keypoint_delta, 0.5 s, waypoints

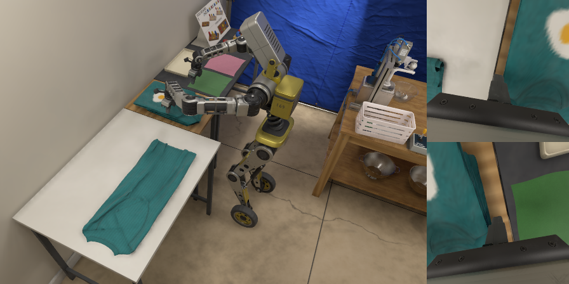R -87 1283 1757, -16 98 8, 42 0 91, 0. L -226 1285 1455, -17 98 8, 42 0 91, 0. Base. Camera 1385, 3 73 68, 100 -4 0

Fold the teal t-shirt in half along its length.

R479516504494498502494498502 L479514508498499500498499500 B500500501
